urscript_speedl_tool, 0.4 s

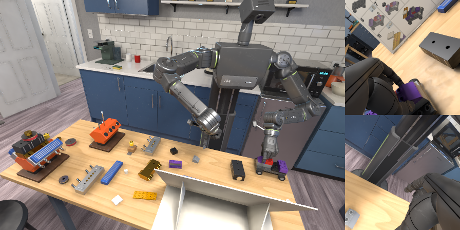R 191 516 633, 0 100 0, 54 0 84, 60, tips 13 -10 103, 13 89 104, 5 37 62, -8 34 55, -18 33 50. L 463 590 608, 0 100 -2, 32 1 95, 13, tips 13 -23 103, 12 -60 105, 5 -38 53, -8 -36 47, -18 -35 43. Base. Camera 1508, 2 51 86, 100 -4 0

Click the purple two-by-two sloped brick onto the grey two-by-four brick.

speedl(in_tool([0.067, -0.071, 0.024, -0.01, -0.05, 0.78]), a=5) # right
rq_move(154) # right
set_thumb([0.000, 0.041, 0.002]) # right
set_index([0.000, -0.044, 0.002]) # right
set_middle([0.000, 0.000, 0.000]) # right
set_ring([0.000, 0.000, 0.000]) # right
set_little([0.000, 0.000, 0.000]) # right
speedl(in_tool([-0.002, -0.003, -0.025, 0.00, 0.00, 0.00]), a=5) # left
rq_move(201) # left
set_thumb([-0.010, 0.083, 0.038]) # left
set_index([-0.017, -0.093, 0.042]) # left
set_middle([0.000, 0.000, 0.000]) # left
set_ring([0.000, 0.000, 0.000]) # left
set_little([0.000, 0.000, 0.000]) # left
set_base([0.000, 0.000, 0.000])
